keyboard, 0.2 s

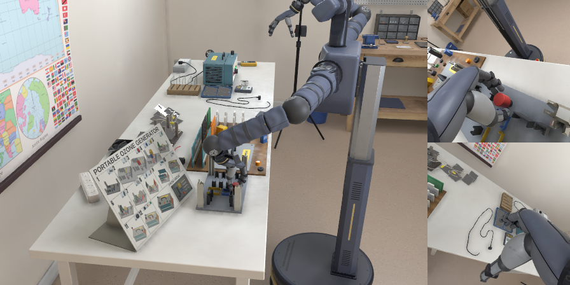R 359 468 2368, 0 100 0, -95 0 32, 96, tips 15 -12 123, 21 106 124, 4 106 125, -13 107 122, -28 104 102. L 82 856 1457, 1 100 -1, -72 0 -69, 34, tips 15 -22 125, 24 -71 125, 6 -71 125, -10 -42 60, -22 -40 54. Base. Camera 909, 0 42 91, 100 0 0

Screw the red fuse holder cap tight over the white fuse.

L> q22 ring 0 1 2 little 1 0 2
